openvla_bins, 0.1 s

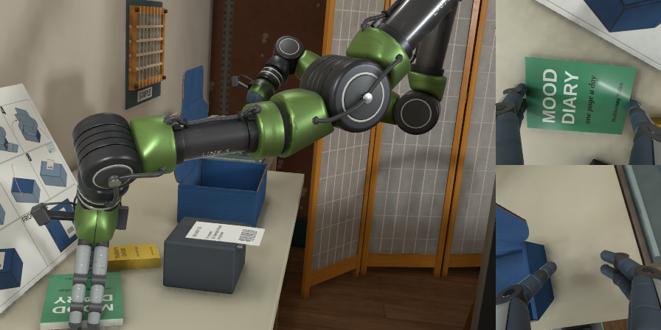R -23 -72 1484, -46 85 26, 26 -15 95, 65, tips 0 -41 145, 12 41 147, -12 40 147. L -229 182 852, -18 96 21, -22 -25 94, 126, tips 0 80 142, 12 -80 144, -12 -80 143. Base. Camera 1209, 6 -97 -24

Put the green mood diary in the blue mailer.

128 128 128 128 128 128 132 128 128 128 128 128 128 128 128 128 128 112 125 128 128 128 255 128 128 128 128 128 128 128 128 128 128 128 128
